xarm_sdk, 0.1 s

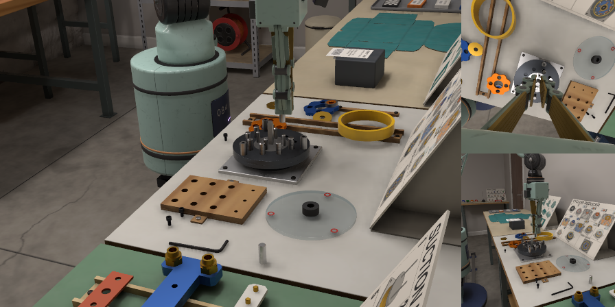R 524 -499 954, 0 -2 -100, 19 -98 2, 10. Base. Camera 934 -1604 1413, -39 81 -43, 91 41 -6
arm.set_servo_cartesian([523.9, -498.7, 954.4, 178.6, 0.0, 10.7])
arm.set_gripper_position(50)
base.move(0.0, 0.0, 0.0)

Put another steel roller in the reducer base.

arm.set_servo_cartesian([516.8, -465.6, 926.4, 180.0, 0.2, 18.7])
arm.set_gripper_position(0)
base.move(0.0, -0.1, 0.0)
